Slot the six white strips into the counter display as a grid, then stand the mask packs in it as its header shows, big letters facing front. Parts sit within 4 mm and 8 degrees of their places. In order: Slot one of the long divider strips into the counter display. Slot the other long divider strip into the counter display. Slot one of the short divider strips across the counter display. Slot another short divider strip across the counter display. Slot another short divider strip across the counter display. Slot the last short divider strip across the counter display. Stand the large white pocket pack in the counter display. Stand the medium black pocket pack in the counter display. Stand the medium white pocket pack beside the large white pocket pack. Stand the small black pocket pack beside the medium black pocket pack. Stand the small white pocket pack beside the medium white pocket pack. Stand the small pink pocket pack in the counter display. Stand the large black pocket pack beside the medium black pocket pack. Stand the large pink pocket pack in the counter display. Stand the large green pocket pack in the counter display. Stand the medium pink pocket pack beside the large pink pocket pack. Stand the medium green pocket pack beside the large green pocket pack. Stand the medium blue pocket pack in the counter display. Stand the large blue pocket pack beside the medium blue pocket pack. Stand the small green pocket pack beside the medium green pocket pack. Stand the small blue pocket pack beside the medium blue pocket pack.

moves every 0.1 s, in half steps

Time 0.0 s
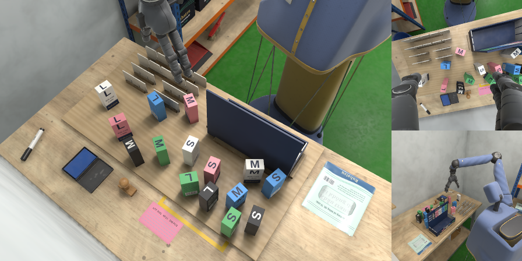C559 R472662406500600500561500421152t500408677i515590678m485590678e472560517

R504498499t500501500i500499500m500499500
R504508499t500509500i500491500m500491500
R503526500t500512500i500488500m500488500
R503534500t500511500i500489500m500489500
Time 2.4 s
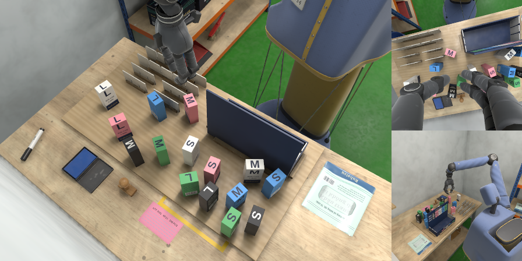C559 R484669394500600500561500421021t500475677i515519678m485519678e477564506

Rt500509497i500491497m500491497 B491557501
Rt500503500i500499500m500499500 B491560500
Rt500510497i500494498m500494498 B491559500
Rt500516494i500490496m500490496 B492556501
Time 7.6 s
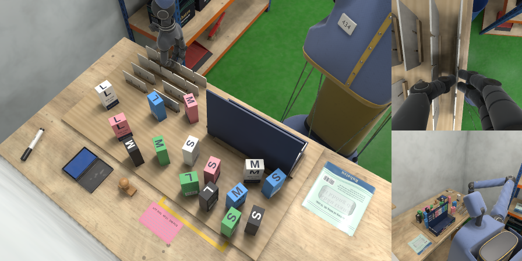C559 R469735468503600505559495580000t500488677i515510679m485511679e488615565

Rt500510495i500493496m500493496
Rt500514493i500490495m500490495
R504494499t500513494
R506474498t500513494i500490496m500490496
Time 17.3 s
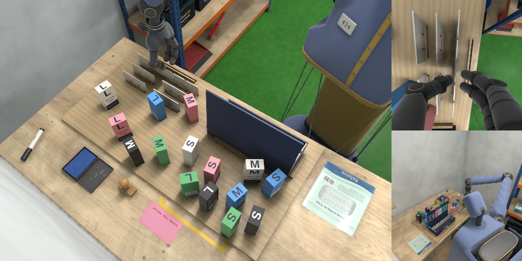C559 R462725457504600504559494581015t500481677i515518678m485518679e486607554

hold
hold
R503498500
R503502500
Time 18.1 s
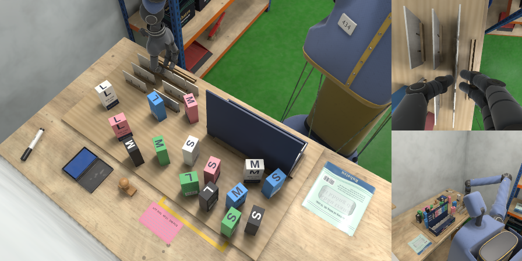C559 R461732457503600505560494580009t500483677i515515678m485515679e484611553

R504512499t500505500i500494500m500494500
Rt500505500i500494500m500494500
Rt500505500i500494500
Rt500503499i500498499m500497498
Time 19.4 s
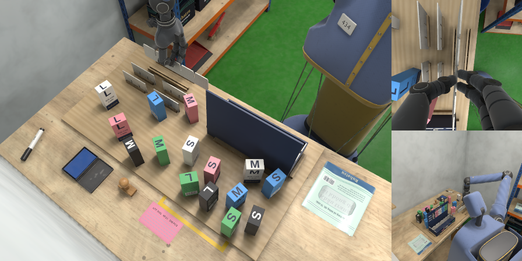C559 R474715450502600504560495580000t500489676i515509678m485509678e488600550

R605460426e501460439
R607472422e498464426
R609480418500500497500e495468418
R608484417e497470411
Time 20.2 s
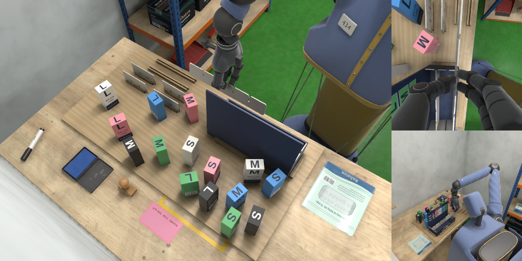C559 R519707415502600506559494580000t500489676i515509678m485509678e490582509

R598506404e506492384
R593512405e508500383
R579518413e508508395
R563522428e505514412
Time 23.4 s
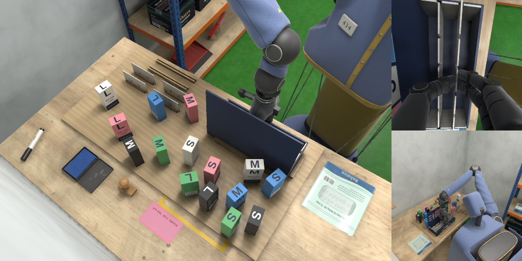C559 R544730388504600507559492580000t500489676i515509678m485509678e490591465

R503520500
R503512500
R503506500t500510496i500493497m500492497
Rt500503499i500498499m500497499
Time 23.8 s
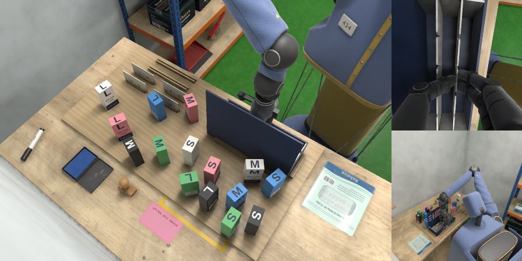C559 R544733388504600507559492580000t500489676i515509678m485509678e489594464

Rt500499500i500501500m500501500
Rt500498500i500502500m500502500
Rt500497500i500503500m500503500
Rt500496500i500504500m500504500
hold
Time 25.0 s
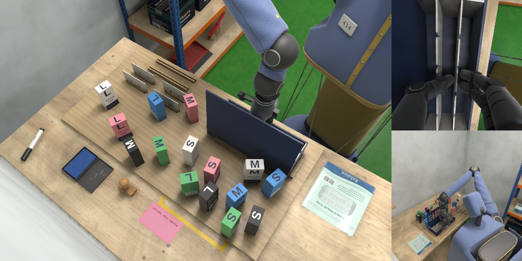C559 R544733388504600507559492580012t500482676i515516678m485516678e489594464

R503492500
R503484498
R503478498
R503470500
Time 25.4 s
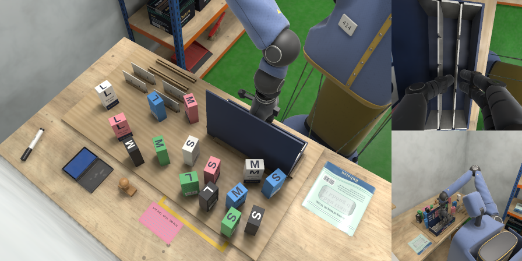C559 R544730388504600506559493580012t500482676i515516678m485516678e490592465

R503468500e508480514
R504478499e506486508
hold
hold
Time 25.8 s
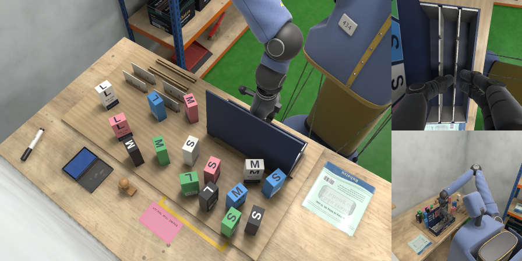C559 R544726388504600506559493580012t500482676i515516678m485516678e491589466

hold
R495482514t500498500i500502500m500502500
R487466533
R470460559
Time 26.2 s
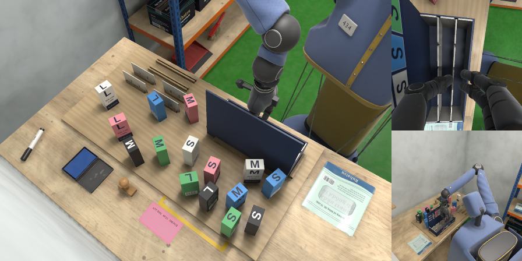C559 R541722393504600506559493580015t500481676i515518678m485518678e491587472

R453462580e487486611
R437468589e487492624
R426476588e487504627
R417484582501500502500e487514621
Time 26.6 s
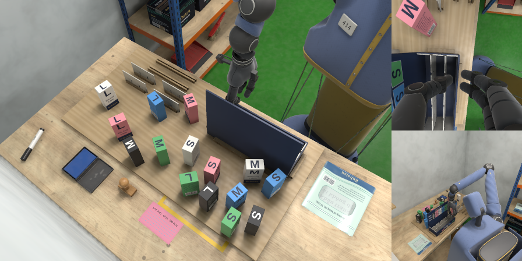C559 R526716413504600506559493580015t500480676i515518678m485518678e488586499

R411490574500500503500e490520614
R406494568e492522607
R399500563e494528593
R395506554501500502500e493532576
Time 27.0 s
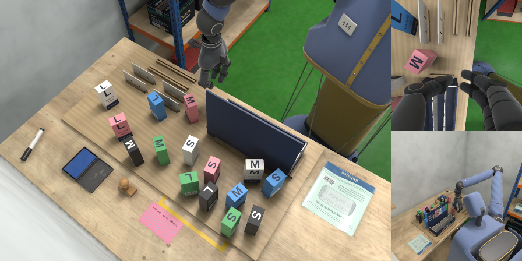C559 R504715427504600504559494581015t500480676i515518678m485518678e486591523

R390510544e492532565
R389518536e491530545
R392524528501502504500e490530526
R408528515e487526510
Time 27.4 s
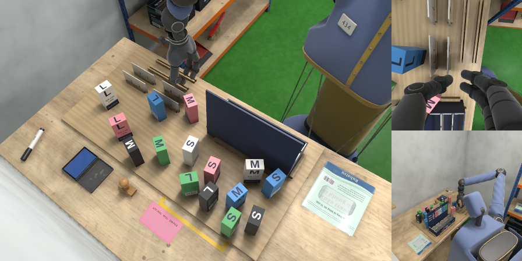C559 R480720435504600504560494580015t500480676i515518678m485518678e485598534

R428530508
R454528503
R477522500
R492510499
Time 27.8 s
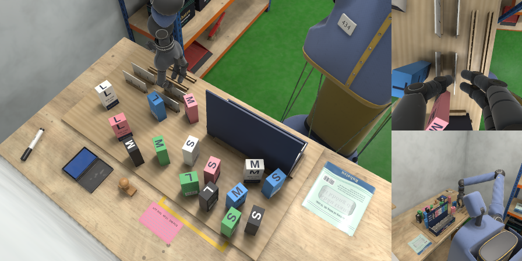C559 R470726436503600505560494580015t500480676i515518678m485518678e482602534

hold
hold
hold
hold
R503498498
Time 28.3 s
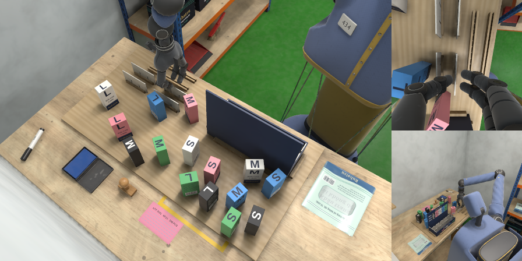C559 R470726436503600505560495580015t500480676i515518678m485518678e482602533

hold
R503496498
hold
hold
hold
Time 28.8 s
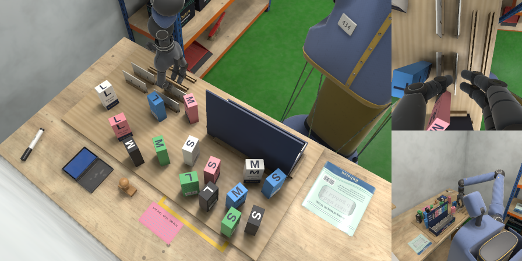C559 R470726435503600505560495580015t500480676i515518678m485518678e482602533

R503516500
R504534502t500504500i500496500m500496500e484534499
R504536502t500505500i500495500m500495500e483536501
R503528500500498500500m500495500
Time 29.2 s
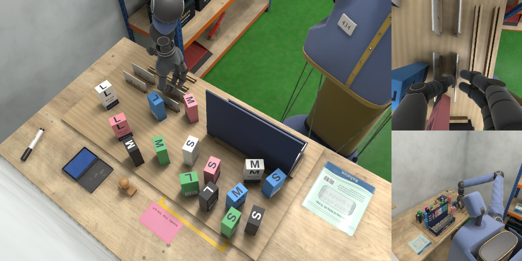C559 R470733435503600505559494580008t500484676i515515678m485515678e480606533

R504514499t500505500i500495500m500495500
R504500499500500500500t500505500i500495500m500495500
Ri500495500m500495500
Rt500502500i500495500m500495500
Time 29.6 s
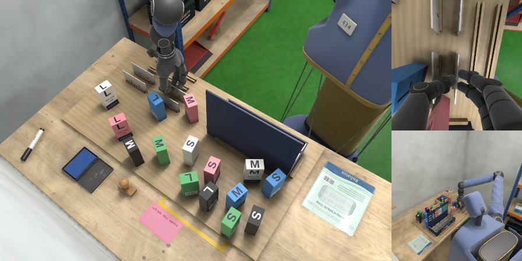C559 R471734435503600505559494581000t500488677i515511679m485510679e479607532

R503498500t500504498i500497498m500496498
Rt500510495i500494496m500493496
Rt500514493i500491495m500491495
R503494500
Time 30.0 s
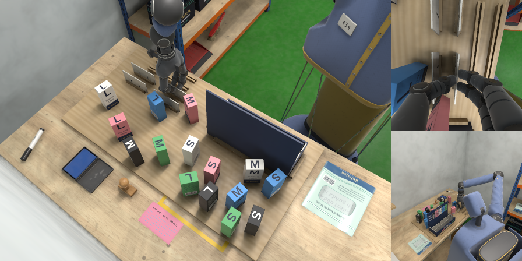C559 R470734435503600505559494580000t500489676i515510677m485509678e479607532

R503474500m500490496
R509452498500504500500
R535440490500512500500
R567436481500522500500e514470499
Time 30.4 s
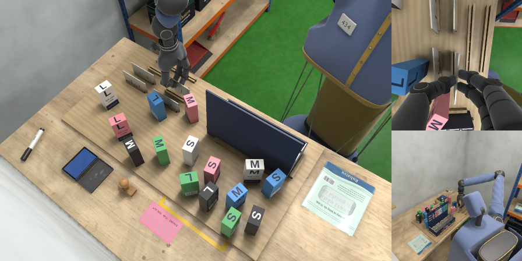C559 R475724434503600504564495576000t500489676i515510677m485509678e481604534

R589436471500532500500e515466491
R605442462502538499500e510470477
R610452453502544499500e506474465
R611458447500548497500e504476456
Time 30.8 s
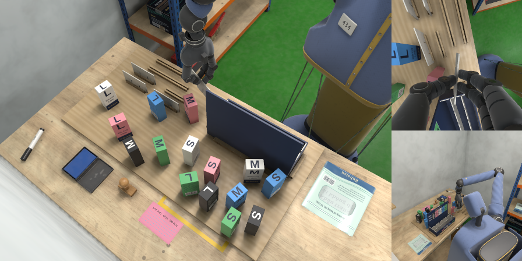C559 R498712426503600503585495553000t500489676i515510677m485509678e484596528

R611464444500552497500e504478449
R610470440500556497500e503478442
R608476434499556496500e503482432
R605480426499556496500e503484422
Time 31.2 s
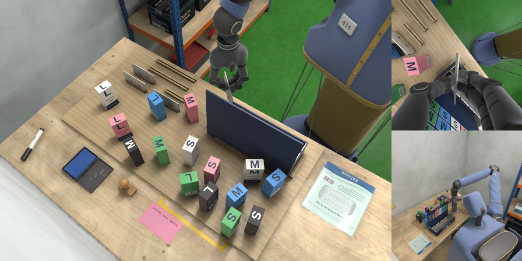C559 R521706412505600501599495514000t500489676i515510677m485509678e486589514

R604486422500556497500e503488412
R602492419499556498500e505492405
R598498414499554498500e506498397
R593506411498550497500e510502391
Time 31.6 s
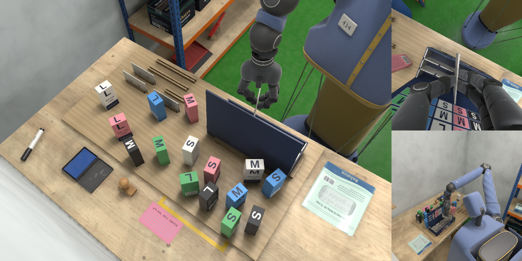C559 R542705394505600499596495472000t500489676i515510677m485509678e489585490

R587514407498546497500e513508386
R580522408499542498500e515516385
R565530417499532498500e513524399
R547532433497524500500e509526420
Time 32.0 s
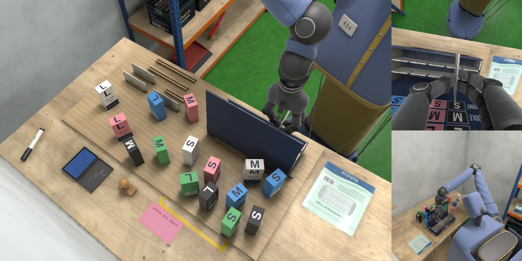C559 R558711376505600498584495447000t500489676i515510677m485509678e494586464

R527528456497516500500e501524449
R513524477497508500500e495522474
R505514491
hold
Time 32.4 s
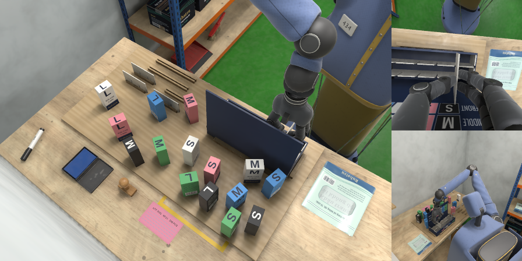C559 R560716371505600497581494442000t500489676i515510677m485509678e495590456

R503498498
hold
R503500498
R500506497499500498500
R496514495498500497500
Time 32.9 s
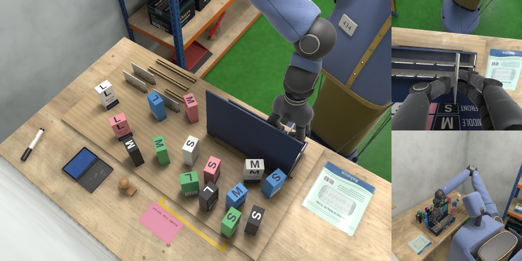C559 R560716371505600496581493442000t500489676i515510677m485509678e494591456

R498520497498500497500
R502524499
R504530499
R504536499e492522486
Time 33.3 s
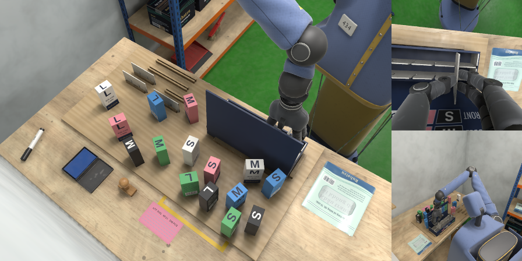C559 R559722370507600495581491442000t500489676i515510677m485509678e491596455

R504536499
R503530500
R501518502
hold
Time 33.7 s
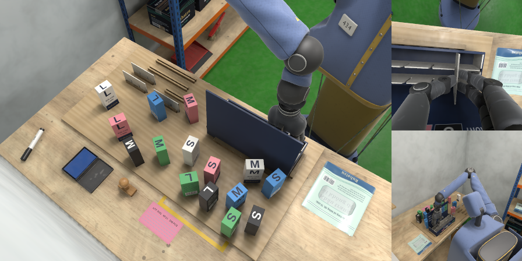C559 R559728370507600495581491442000t500489676i515510677m485509678e490599453

hold
hold
Rt500506498i500495499m500495498
Rt500501500i500499500m500499500
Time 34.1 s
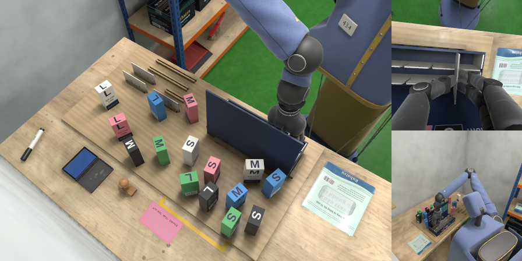C559 R559728370507600495581491442000t500489676i515510677m485509678e490599453

Rt500499500i500501500m500502500
Rt500497500i500503500m500503500
Rt500496499i500504499m500504499
hold
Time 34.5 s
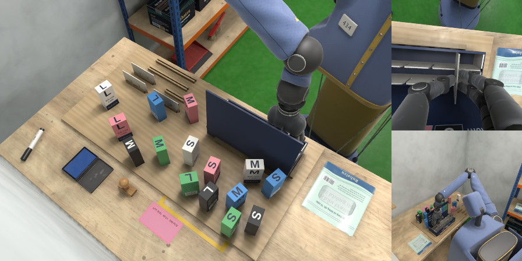C559 R559728370507600495581491442004t500486676i515513678m485512678e490599453

Rt500497500i500503500m500504500
hold
R503496498t500498501i500502501
hold
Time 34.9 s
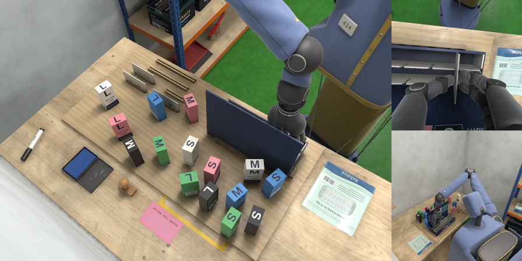C559 R559728370507600495581491442010t500483676i515515678m485516678e490599453

R503492500
R503486500
R503480500504500505500
R501474502510502513500
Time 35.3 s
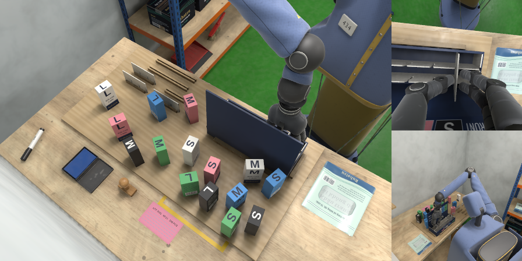C559 R559726370506600496581493442011t500483676i515516678m485516678e492597452

R499476506510504513500
R493488511
R490500513501500502500
R493512508e498504501
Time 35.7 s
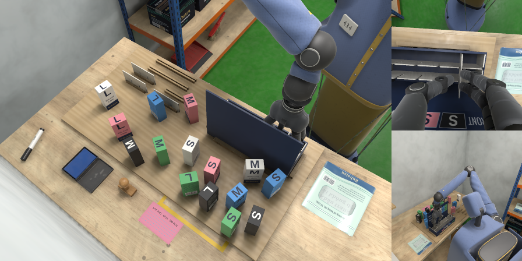C559 R557723372500600500581500441011t500483676i515516678m485516678e495593451

R500518500e498508494
R505518496
R504520499
R503520500m500502501
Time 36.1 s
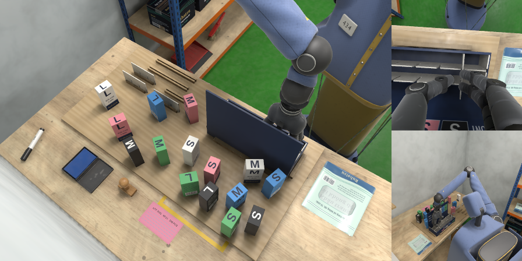C559 R557727373500600500581500441011t500483676i515516678m485515677e495594449

R503520500i500501501
R503522500i500502501
R503520500
Rm500505502
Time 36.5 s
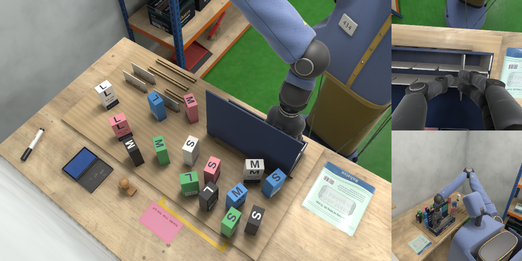C559 R557730373500600500581499441007t500482676i515512676m485512676e494597448

Ri500507503m500507503
Ri500508504m500508504
R502508499i500509504m500509504
R503498500i500509505m500509505
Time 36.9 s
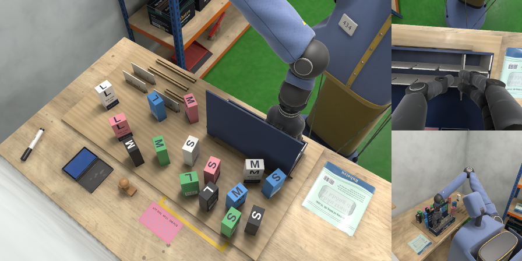C559 R557729373501600500581499441009t500482676i515514677m485514677e493597449

R503480500i500510504m500510504
R506456498m500509504e511470514
R506454498i500503501m500503501
R504474499i500497498m500496498
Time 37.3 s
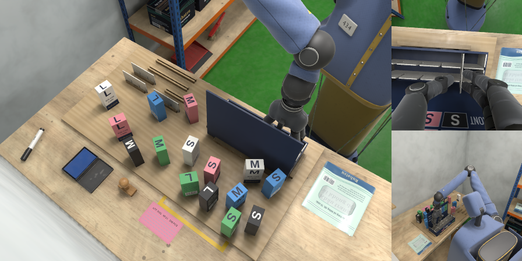C559 R557722372500600500581500441017t500482676i515522680m485522681e495592451

R503494500i500495498
Rm500495498
hold
hold
Ri500499500
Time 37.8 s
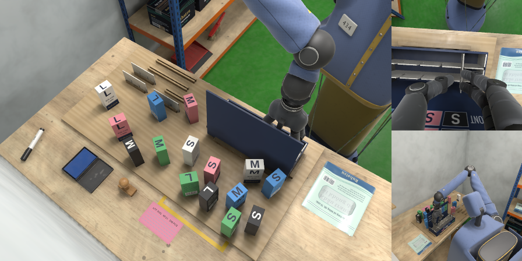C559 R557722372500600500581500441012t500482676i515517678m485517678e496591451

R504498502
hold
hold
hold
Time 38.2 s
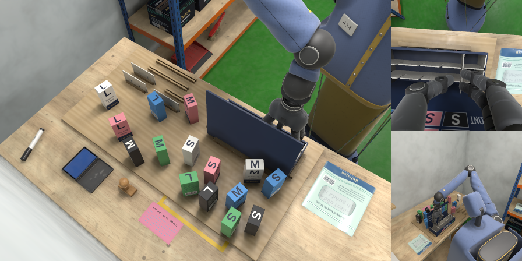C559 R557722373500600500581500441012t500482676i515517678m485517678e495591451

R490484513500496500500t500498500i500501500m500501500
R473468531500490500500
R447464556500482500500e477482591
R424466579500474500500m500501500e471486619
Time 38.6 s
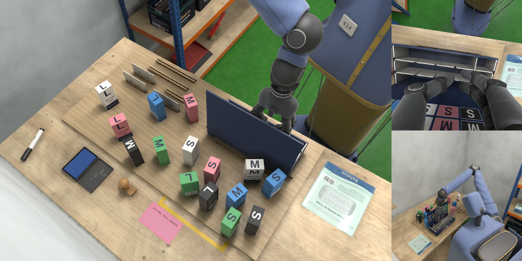C559 R548716382500600500586500450015t500481677i515518678m485517678e493588463

R411472587500468500500e466496633
R406480585500466500500e470504632
R404484582502462499500e476510630
R404486582502458499500e483514625
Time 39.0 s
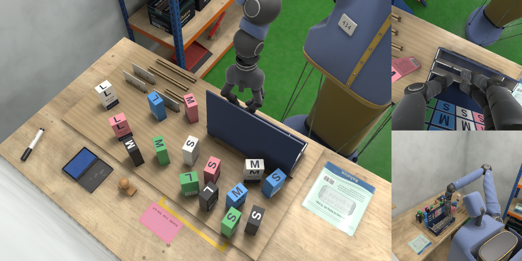C559 R526712401502600499597498476015t500481677i515518678m485518678e486589494

R401490582501454502500e487518621
R400494583501452502500e493522612
R397498580503452500500e497524604
R396500578503452500500e499524594
